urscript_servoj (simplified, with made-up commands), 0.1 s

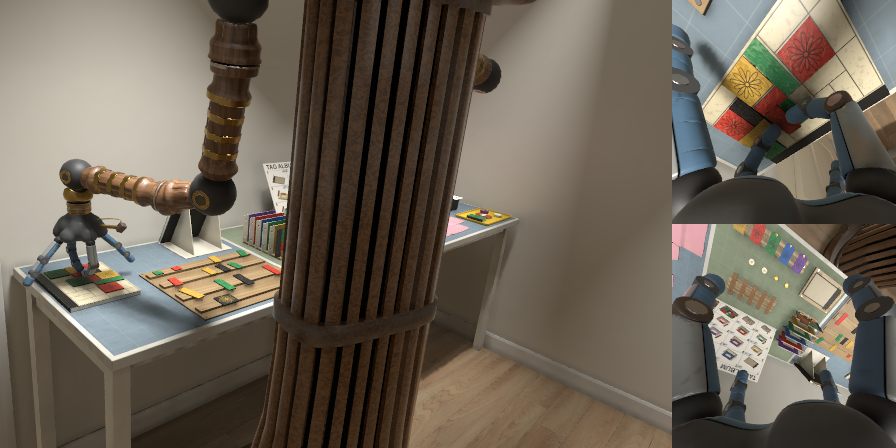R joints 78 77 -90 124 79 -97 -45, 534 -402 1246, 0 0 -100, 0 100 0, 195, tips 0 -110 179, 109 0 179, 0 109 179, -109 0 179. L joints -25 10 61 87 -8 -92 -22, 524 467 838, 0 -2 -100, -97 -25 0, 18, tips 0 17 163, 139 0 163, 0 -20 164, -139 0 163. Torso joints 610. Base. Camera -936 681 1470, 77 -56 -29, -56 -82 11
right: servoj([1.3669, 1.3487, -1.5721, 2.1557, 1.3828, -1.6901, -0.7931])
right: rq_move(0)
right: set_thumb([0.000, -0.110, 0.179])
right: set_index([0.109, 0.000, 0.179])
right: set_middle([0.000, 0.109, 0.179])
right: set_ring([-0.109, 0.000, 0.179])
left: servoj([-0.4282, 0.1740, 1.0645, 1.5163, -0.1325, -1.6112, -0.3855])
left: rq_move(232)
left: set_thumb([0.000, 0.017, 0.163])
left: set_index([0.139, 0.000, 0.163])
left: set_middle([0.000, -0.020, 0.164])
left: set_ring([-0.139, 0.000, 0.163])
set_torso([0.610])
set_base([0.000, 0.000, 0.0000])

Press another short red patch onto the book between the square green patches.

right: servoj([1.3677, 1.3484, -1.5725, 2.1570, 1.3832, -1.6903, -0.7925])
left: servoj([-0.2838, 0.2898, 1.0523, 1.4091, -0.2484, -1.5543, -0.5044])
left: rq_move(252)
left: set_thumb([0.000, 0.016, 0.162])
left: set_middle([0.000, -0.017, 0.162])
set_base([0.000, 0.000, -0.0003])
